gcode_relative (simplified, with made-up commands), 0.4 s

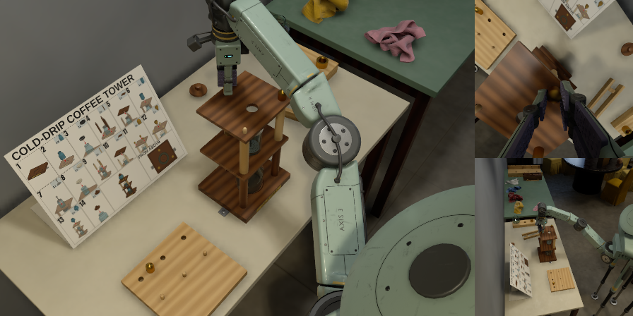R 847 -78 350, 1 0 -100, 94 -35 1, 19. Base. Camera 60 273 1156, 56 -27 -78, -43 -90 0

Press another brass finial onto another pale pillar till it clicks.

G91 G1 X1.0 Y-0.4 Z-7.5 A0.0 B0.0 C0.0 S8.7
